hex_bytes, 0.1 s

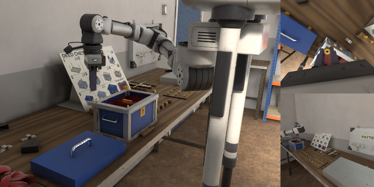R -169 255 953, -1 100 0, -31 -1 95, 19. Base. Camera 445, 1 28 96, 100 -2 0

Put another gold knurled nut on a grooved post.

7DF7FA8177F88067CBFFF800800800
